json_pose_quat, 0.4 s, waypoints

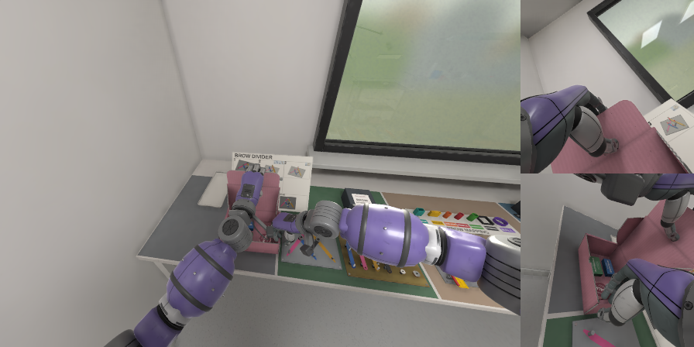R 466 -58 87, 0 0 -100, 63 78 0, 17, tips 15 31 125, 21 63 125, 4 62 124, -13 64 121. L 601 16 240, 85 -16 -50, -49 9 -87, 32, tips 15 -24 124, 21 -73 126, 4 -70 125, -13 -71 122. Base. Camera 152 3 636, 77 3 -64, 3 -100 0
{"right": {"position": [0.466, -0.058, 0.087], "rotation": [0.000, -0.331, -0.943, 0.000], "gripper": 0.017, "thumb": [0.015, 0.031, 0.125], "index": [0.021, 0.063, 0.125], "middle": [0.004, 0.062, 0.124], "ring": [-0.013, 0.064, 0.121]}, "left": {"position": [0.601, 0.016, 0.240], "rotation": [0.320, -0.553, 0.666, -0.384], "gripper": 0.032, "thumb": [0.015, -0.024, 0.124], "index": [0.021, -0.073, 0.126], "middle": [0.004, -0.070, 0.125], "ring": [-0.013, -0.071, 0.122]}, "base": [0.000, 0.000, 0.000]}

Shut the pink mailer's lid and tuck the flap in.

{"right": {"position": [0.465, -0.060, 0.082], "rotation": [0.002, -0.332, -0.943, 0.002], "thumb": [0.015, 0.030, 0.125], "index": [0.021, 0.063, 0.126], "middle": [0.004, 0.063, 0.125]}, "left": {"position": [0.598, 0.015, 0.230], "rotation": [0.352, -0.533, 0.643, -0.422], "gripper": 0.028, "thumb": [0.015, -0.027, 0.124], "index": [0.020, -0.072, 0.125], "middle": [0.004, -0.067, 0.125], "ring": [-0.013, -0.067, 0.122]}, "base": [0.001, 0.000, 0.000]}
